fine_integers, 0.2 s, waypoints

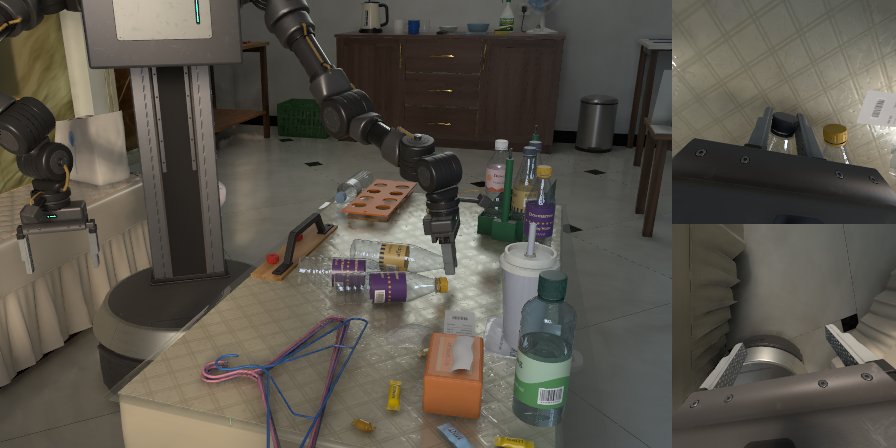R 474 -231 100, 0 0 -100, 0 -100 0, 110. L 559 554 42, 9 15 -99, 86 -51 0, 30. Base. Camera 1704 27 584, -92 22 -34, 24 97 -1
47448,-23115,9995,-31406,1,6,11000,55919,55411,4211,-26472,-15102,-2250,3034,0,0,0

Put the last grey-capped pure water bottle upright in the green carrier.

47445,-23130,10039,-31403,1,-4,11000,54765,55993,7274,-26196,-14628,-3042,2732,-1,1,-1
